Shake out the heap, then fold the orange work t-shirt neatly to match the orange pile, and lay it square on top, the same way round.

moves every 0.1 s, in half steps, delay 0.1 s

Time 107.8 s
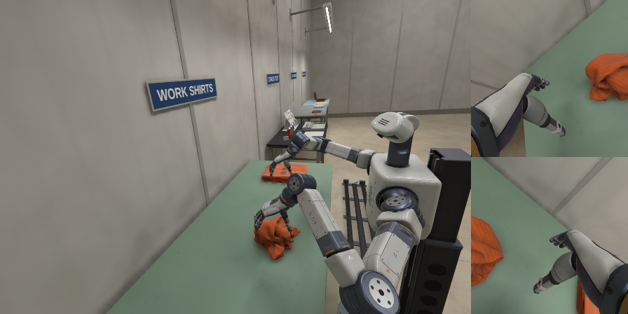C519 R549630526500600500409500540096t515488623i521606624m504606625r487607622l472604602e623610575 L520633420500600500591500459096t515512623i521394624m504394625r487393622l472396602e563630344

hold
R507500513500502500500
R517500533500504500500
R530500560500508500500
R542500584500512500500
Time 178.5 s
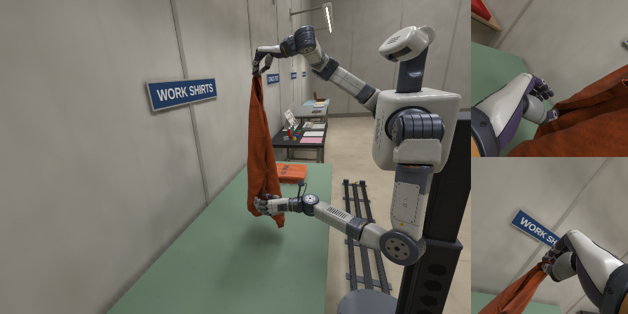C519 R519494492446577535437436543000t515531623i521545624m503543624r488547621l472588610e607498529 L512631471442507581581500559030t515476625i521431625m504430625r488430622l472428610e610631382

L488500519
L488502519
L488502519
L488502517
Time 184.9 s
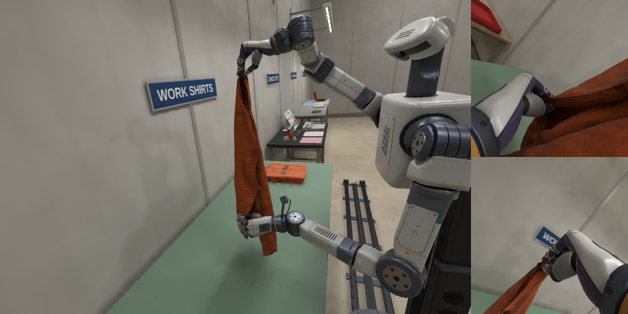C519 R500494438442577527431436533000t515531623i521545624m503543624r488547621l472588610e583498491 L487632427430508571572500570000t515461625i522450626m505451626r488453622l473451609e596631356

B500500567
B500500572
B500500576
B500500579
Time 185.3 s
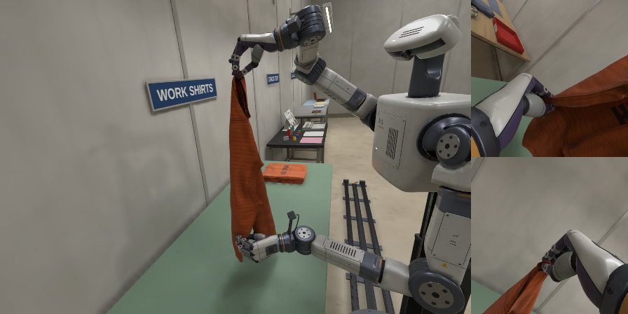C519 R499493411438577516426436520000t515531623i521545624m503543624r488547621l472588610e569497475 L488632397418508557557500582000t515461625i522450626m505451626r488453622l473451609e610631346

B500500579
B500500577
B500500573
L502498504500498502500 B500500569
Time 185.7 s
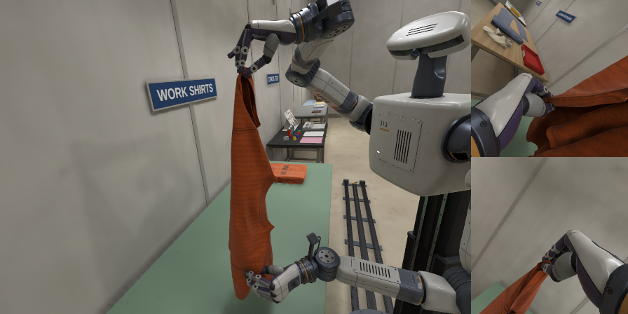C519 R505494371436577499423436500000t515531623i521545624m503543624r488547621l472588610e557497455 L498632355406507534534500594000t514461625i522450626m505451626r488453622l473451609e627631339

B500500562
B500500553
B500500545
B500500535
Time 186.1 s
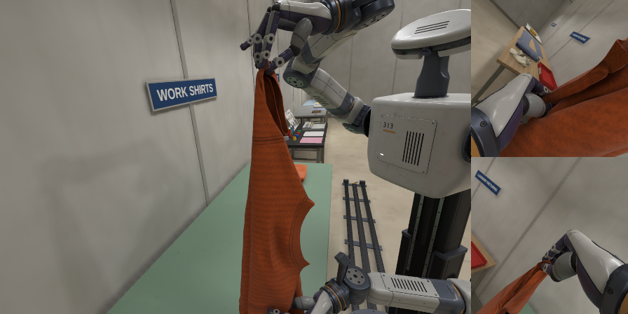C519 R513494352437577490424436489000t515531623i521545624m503543624r488547621l472588610e552497439 L508632334402507520520500598000t514461625i522450626m505451626r488453622l473451609e640631337

B500500524
B500500512
L498500502
hold
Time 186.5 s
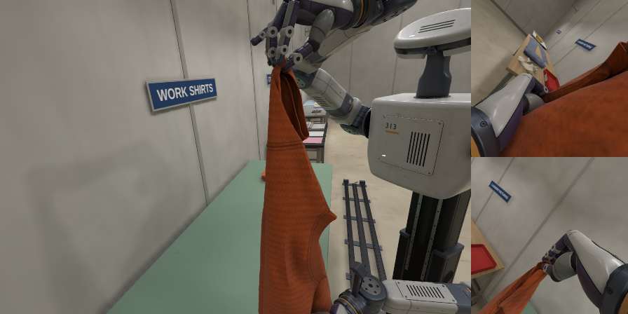C519 R516493346437577487425436486000t515531623i521545624m503543624r488547621l472588610e551497434 L512632328401507515515500599000t514461625i522450626m505451626r488453622l473451609e644631336

hold
hold
hold
hold
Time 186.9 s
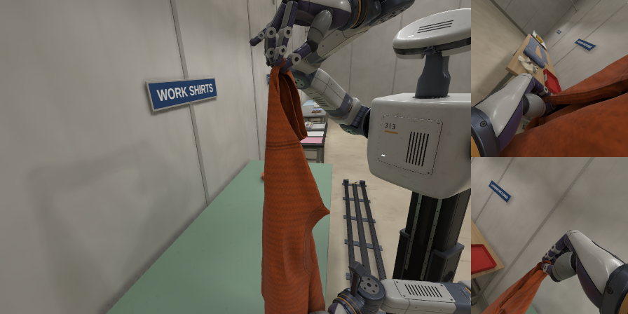C519 R516494346437577487425436486000t515531623i521545624m503543624r488547621l472588610e551498434 L512632328401507515515500599000t514461625i522450626m505451626r488453622l473451609e644631336

hold
hold
hold
hold
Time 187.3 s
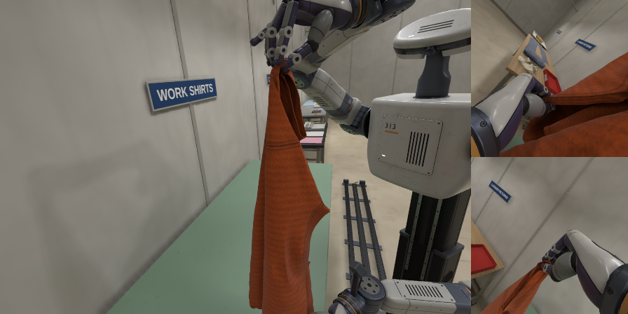C519 R516494346437577487425436486000t515531623i521545624m503543624r488547621l472588610e551498434 L512632328401507515515500599000t514461625i522450626m505451626r488453622l473451609e644631336

hold
hold
hold
hold
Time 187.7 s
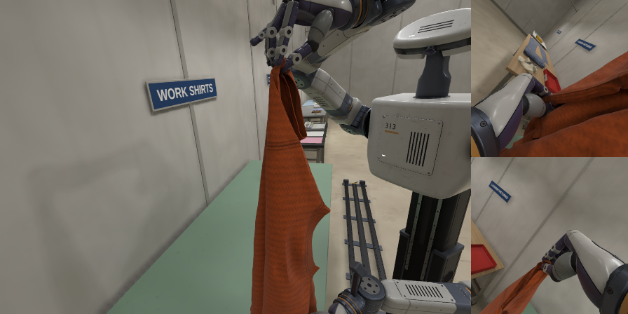C519 R516494346437577487425436486000t515531623i521545624m503543624r488547621l472588610e551498434 L512632328401507515515500599000t514461625i522450626m505451626r488453622l473451609e644631336

hold
hold
hold
hold
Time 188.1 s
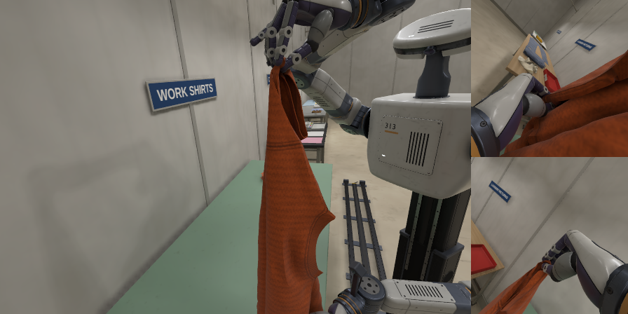C519 R516494346437577487425436486000t515531623i521545624m503543624r488547621l472588610e551498434 L512632328401507515515500599000t514461625i522450626m505451626r488453622l473451609e644631336

hold
hold
hold
hold
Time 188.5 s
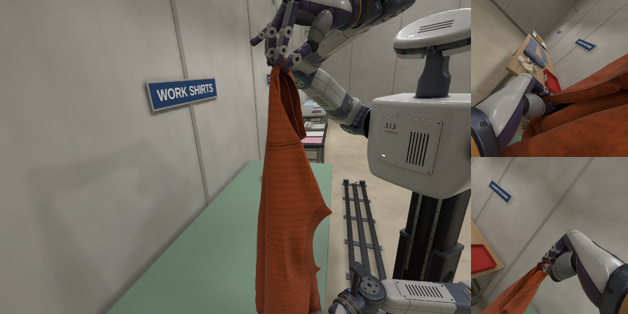C519 R516494346437577487425436486000t515531623i521545624m503543624r488547621l472588610e551498434 L512632328401507515515500599000t514461625i522450626m505451626r488453622l473451609e644631336

hold
hold
hold
hold
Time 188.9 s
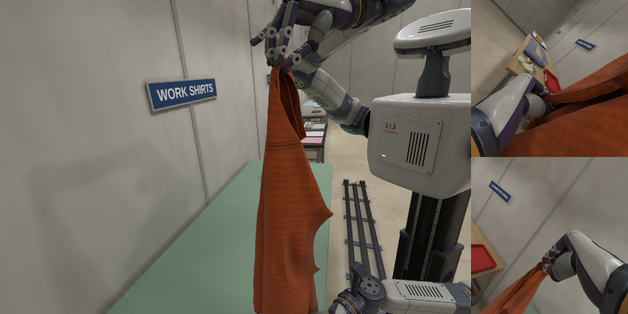C519 R516494346437577487425436486000t515531623i521545624m503543624r488547621l472588610e551498434 L512632328401507515515500599000t514461625i522450626m505451626r488453622l473451609e644631336

hold
hold
hold
hold
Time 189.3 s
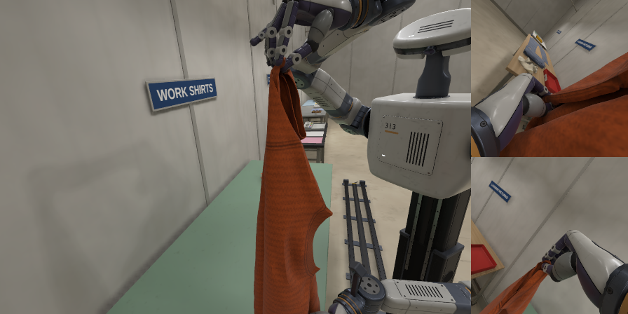C519 R516494346437577487425436486000t515531623i521545624m503543624r488547621l472588610e551498434 L512632328401507515515500599000t514461625i522450626m505451626r488453622l473451609e644631336

hold
hold
hold
hold
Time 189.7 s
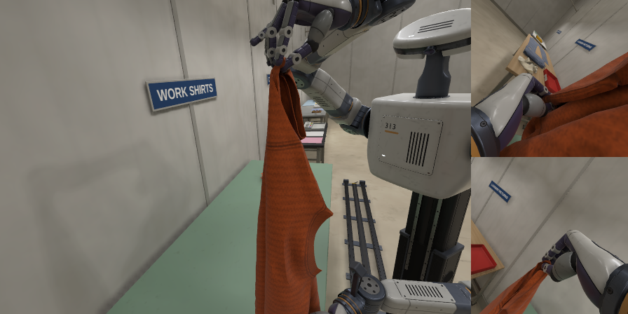C519 R516494346437577487425436486000t515531623i521545624m503543624r488547621l472588610e551498434 L512632328401507515515500599000t514461625i522450626m505451626r488453622l473451609e644631336

hold
hold
hold
hold
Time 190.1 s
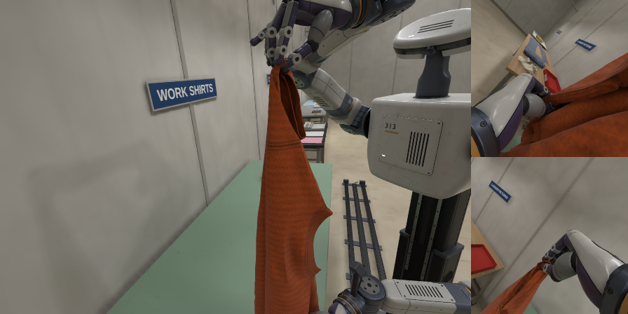C519 R516494346437577487425436486000t515531623i521545624m503543624r488547621l472588610e551498434 L512632328401507515515500599000t514461625i522450626m505451626r488453622l473451609e644631336

hold
hold
hold
hold
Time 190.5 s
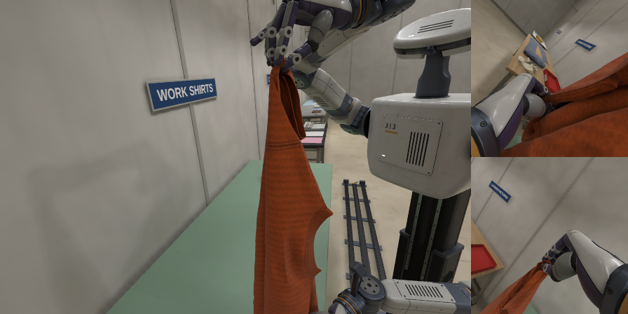C519 R516494346437577487425436486000t515531623i521545624m503543624r488547621l472588610e551498434 L512632328401507515515500599000t514461625i522450626m505451626r488453622l473451609e644631336

hold
hold
hold
hold
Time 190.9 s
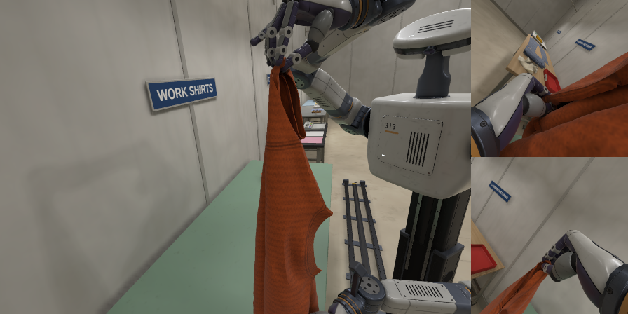C519 R516494346437577487425436486000t515531623i521545624m503543624r488547621l472588610e551498434 L512632328401507515515500599000t514461625i522450626m505451626r488453622l473451609e644631336

hold
hold
hold
hold
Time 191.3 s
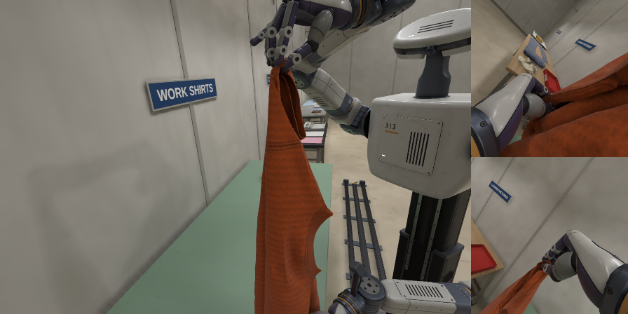C519 R516494346437577487425436486000t515531623i521545624m503543624r488547621l472588610e551498434 L512632328401507515515500599000t514461625i522450626m505451626r488453622l473451609e644631336

hold
hold
hold
hold
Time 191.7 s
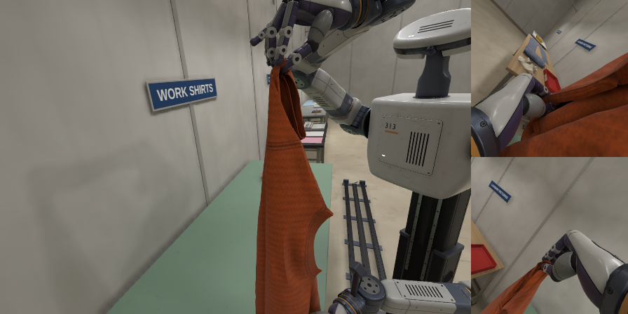C519 R516494346437577487425436486000t515531623i521545624m503543624r488547621l472588610e551498434 L512632328401507515515500599000t514461625i522450626m505451626r488453622l473451609e644631336

hold
R500500502 L487480515498510504500
R498500502 L477458530497520510500
R494502505 L471444537495526513500
R493504507 L475446538495526513500
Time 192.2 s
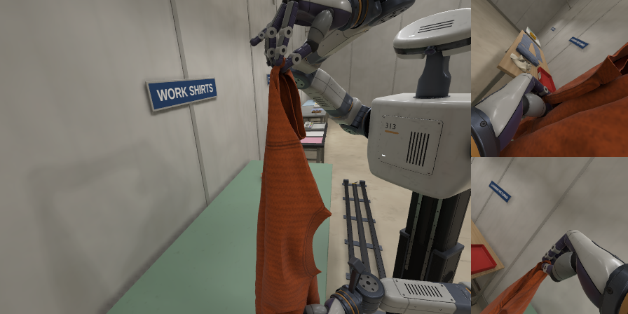C519 R515494346437577487425436486000t515531623i521545624m503543624r488547621l472588610e551498435 L508625333403502526526503596000t514461625i522450626m505451626r488453622l473451609e641630334

R491504509 L478446540495526513500
R489504509500498500500 L482446542495526513500
R487506513 L484444542493528513500
R485508515 L488448541493528513500
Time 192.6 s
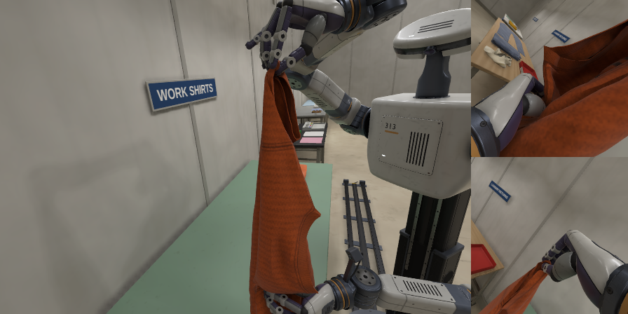C519 R513495349437577487425436485000t515531623i521545624m503543624r488547621l472588610e549498437 L504612343411494546545511589000t514461625i522450626m505451626r488453622l473451609e637628329

R482510518500498500500 L492448541493526513500
R480510518 L494450543493526513500
R478510522500498500500 L496448543493526513500
R476510522500498500500 L500450542491526513500
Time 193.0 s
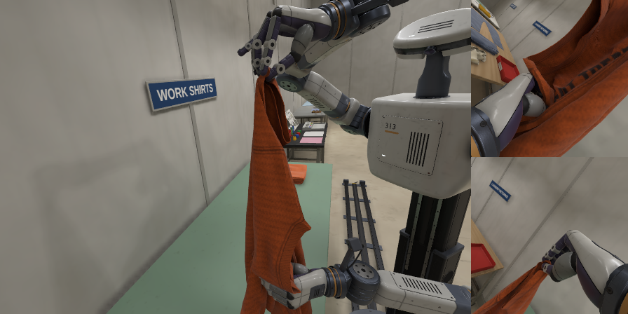C519 R509497352437577486425436484000t515531623i521545624m503543624r488547621l472588610e546500442 L503603352420490560557518580000t514461625i522450626m505450626r488453622l473451609e634626326

R474512524500498500500 L504450542491526513500
R472514527500498500500 L506452544491526513500
R471514529500498500500 L508454543491526511500
R467516531500498500500 L512456543491526511500
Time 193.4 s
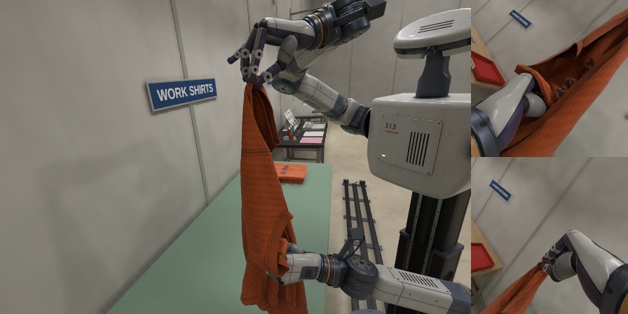C519 R503500357437577485425436483000t515531623i521545624m503543624r488547621l472588610e543503448 L505593361433488574569528567000t514460625i522449626m505450626r488453622l473451609e631627329

R465516531500496500500 L514456541491526511500
R465518531 L518460539491526511500
R463518534500496500500 L520460538489526511500
R463520534 L522462538489524511500
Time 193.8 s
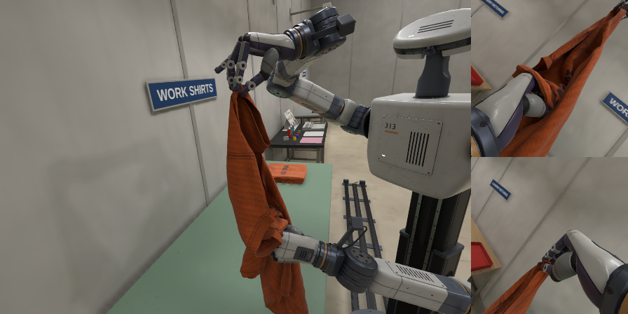C519 R495504364438576483426436481000t515531623i521545624m503543624r488547621l472588610e539506456 L509584371451490586578539549000t514460625i522449626m505450626r488453622l473451609e628627331

R461520536500496500500 L523464536489524511500
R459520538 L525468536487526511500
R458520540500496500500 L527470536487526511500
R457522538 L529468535487526511500
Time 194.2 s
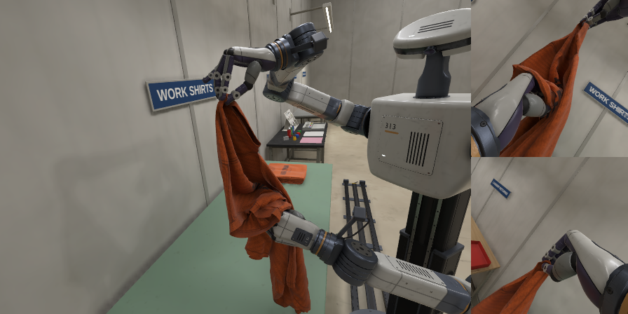C519 R488507371438576482426436480000t515531623i521545624m503543624r488547621l472588610e537511465 L514578377465493594581547534000t514460625i522449626m505450626r488453622l473451609e625625330

R455522538500496500500 L529466535483524510500
R456520540500496500500 L527462536479522508500
R454522542500496500500 L527464536475520508500
R454522542500496500500 L527468534472518507500e471460446
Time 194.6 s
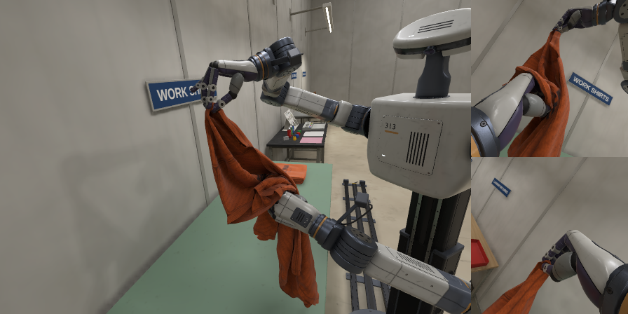C519 R479512379439577481427436477000t515531623i521545624m503543624r488547621l472588610e535516474 L521572385480506598582556513000t514460625i522449626m505450626r488453622l473451609e620620323

R454522542500496500500 L527474530472516505500e473456446
R454522542500496500500 L526480526472516503500e475456450
R456522540 L524484522472514503500e476456456
R454524540500496500500 L522486520470510503500
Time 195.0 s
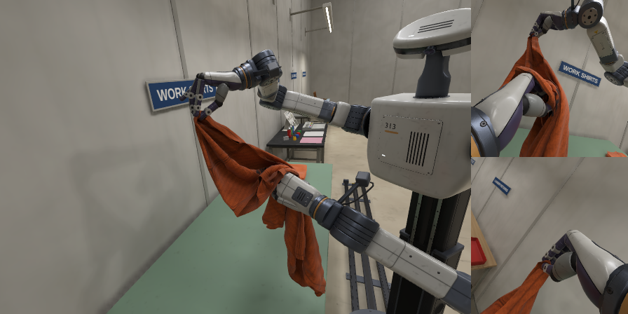C519 R469517387439577479427436475000t515531623i521545624m503543624r488547621l472588610e535521481 L526568390491524597581558493000t514460625i522449626m505450626r488453622l473451609e615611313

R454522542 L520490516470508501500
R454522544500496500500 L519494512470506499500
R456522542500496500500 L517494506470504499500
R456522540500496500500 L514494505470500499500
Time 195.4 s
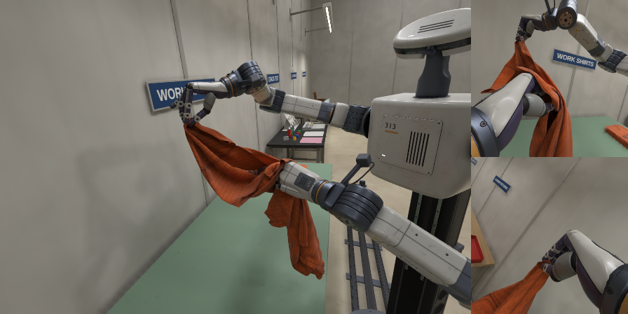C519 R459522397440577478428436473000t515531623i521545624m503543624r488547621l472588610e535526488 L530567393495547588580555476000t514460625i522449626m505450626r488453622l473451609e611602305

R455522538498496500500 L510496499470498499500
R455522538 L508498495470496499500
R458520540500496502500 L505498491470494497500
R459520538 L505496489472490497500
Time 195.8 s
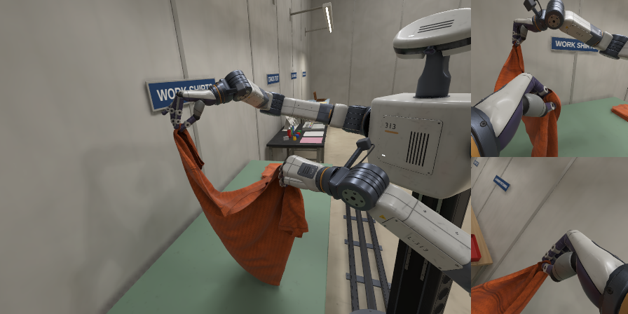C519 R450526405440577476429436471000t515531623i521545624m503543624r488547621l472588610e535530492 L532568391493564576582547468000t514460625i522449626m505450626r488453622l473451609e608592299

R461518538500496500500 L503494484472488499500
R461518536 L502492482474486500500
R463520534500496500500 L500490476474484500500
R465518531 L498488474476482500500
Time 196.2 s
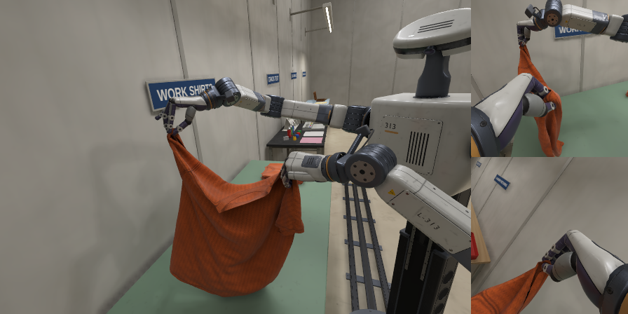C519 R443530411441577475429436470000t515531623i521545624m503543624r488547621l472588610e536532495 L532567388487576564585542469000t514460625i522449626m505450626r488453622l473451609e606584296

R465516531 L496484476476480502500
R467516531500498500500 L494480480476478504500
R469516529500496500500 L494476480476478504500
R470514527 L494472478478476506500
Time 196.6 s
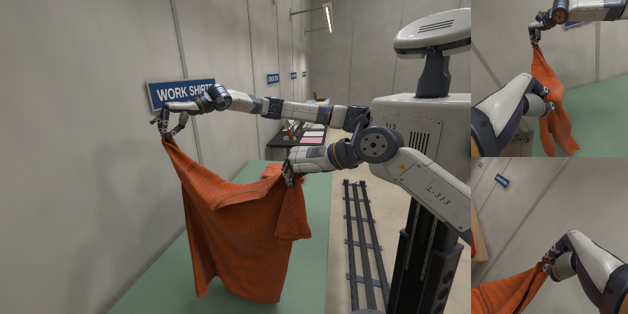C519 R435534418442577473430436468000t515531623i521545624m503543624r488547621l472588610e536534496 L530563382475585546589539476000t514460625i522449626m505450626r488453622l473451609e603577294

R472512525 L494470474481474508500
R476512522500498502500 L495466472483474510500
R478510520 L497462472485472509500
R478510520500498500500 L497456472487472511500
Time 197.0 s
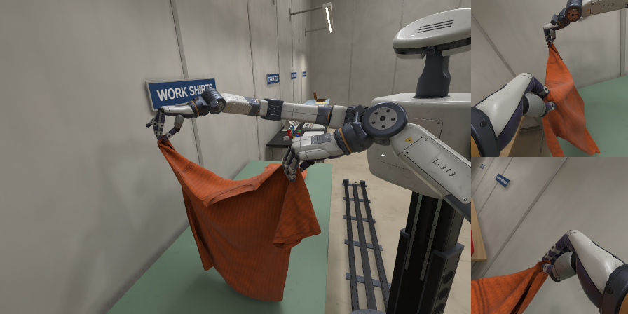C519 R430536422442576473431435467000t515531623i521545624m503543624r488547621l472588610e536535496 L528556375462588530590543489000t514460625i522449626m505450626r488453622l473451609e600569294

R482510518 L497452472489470515500
R484508518 L499450470492470517500
R485506513 L503448470492470519500
R489504511500498500500 L507444469494470519500
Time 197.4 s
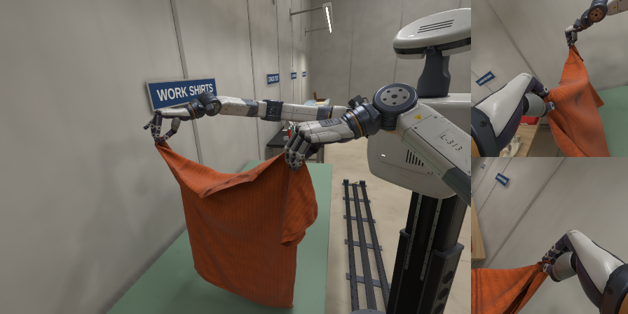C519 R426538425442577472431436467000t515531623i521545624m503543624r488547621l472588610e535536495 L528545369447583515585553505000t514459625i522449626m505450626r488453622l473451609e597563294

R491504509 L509440469496468522500e492458499
R493504507 L511438469498470524500e492462503
R494502505 L515436470500470524500e492468501
L518440474502472524500e490472505
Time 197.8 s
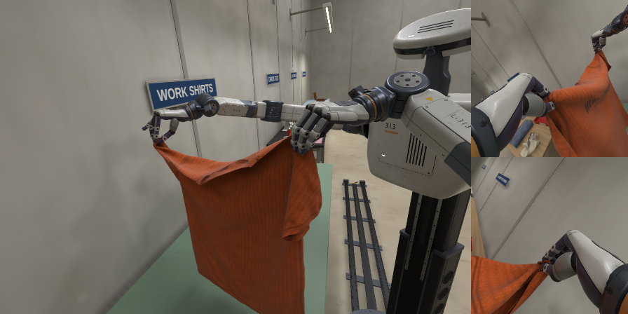C519 R425538427442577472431436467000t515531623i521545624m503543624r488547621l472588610e535537495 L530532362432573502572566521000t514460625i522449626m505450626r488453622l473451609e595556295

L512460483504482518500
R500502500 L505484493
hold
hold
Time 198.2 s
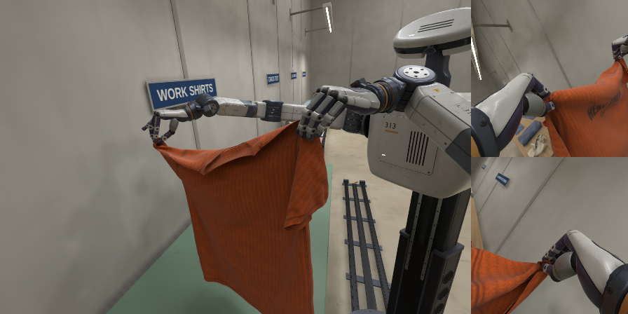C519 R425539427442577472431436467000t515531623i521545624m503543624r488547621l472588610e535537495 L531529360428569499567570526000t514460625i522449626m505450626r488453622l473451609e595553295

R500500500 L500500500
hold
hold
hold
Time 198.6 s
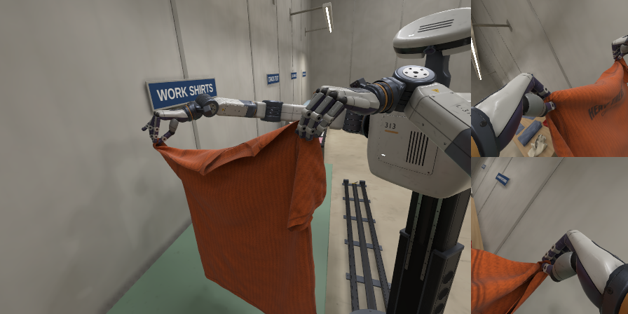C519 R425539427442577472431436467000t515531623i521545624m503543624r488547621l472588610e535537495 L531529360428570499567570526000t514460625i522449626m505450626r488453622l473451609e595553295

hold
hold
hold
hold
